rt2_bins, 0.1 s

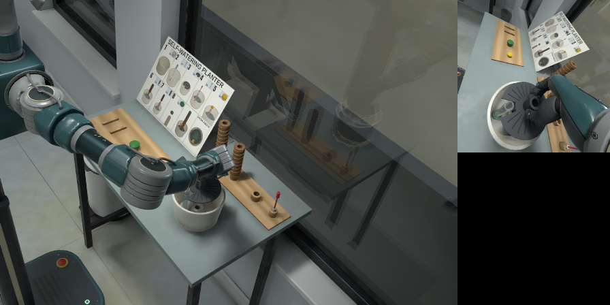R 460 -327 164, -4 3 -100, 50 86 0, 22, tips 15 27 125, 24 63 126, 6 65 125, -10 43 56, -22 42 51. Base. Camera -267 -1147 1313, 52 52 -68, 77 -62 12

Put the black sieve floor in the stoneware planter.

0 128 128 115 128 128 128 237 128 128 128 128 128 128 128 128 128 128 128 128 128 128 128 128 128 128
